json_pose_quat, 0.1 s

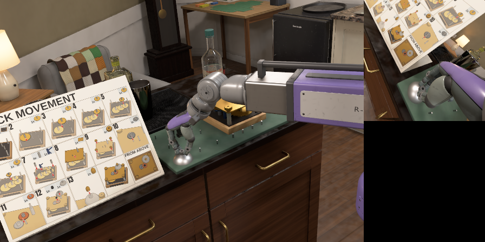R 498 503 45, 0 1 -100, 67 74 0, 9, tips 15 35 122, 23 58 122, 6 59 123, -8 29 68, -16 30 59. Base. Camera -411 626 599, 88 -13 -45, -21 -97 -12
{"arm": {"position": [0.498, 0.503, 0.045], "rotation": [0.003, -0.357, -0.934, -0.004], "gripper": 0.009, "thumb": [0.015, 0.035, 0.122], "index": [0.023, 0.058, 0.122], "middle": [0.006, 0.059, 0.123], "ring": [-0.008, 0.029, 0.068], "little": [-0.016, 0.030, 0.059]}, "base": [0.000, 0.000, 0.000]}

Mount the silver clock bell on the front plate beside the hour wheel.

{"arm": {"position": [0.498, 0.503, 0.052], "rotation": [0.004, -0.358, -0.934, -0.002], "gripper": 0.000, "thumb": [0.016, 0.045, 0.118], "index": [0.023, 0.056, 0.121], "middle": [0.006, 0.052, 0.121], "ring": [-0.008, 0.028, 0.065], "little": [-0.016, 0.030, 0.058]}}
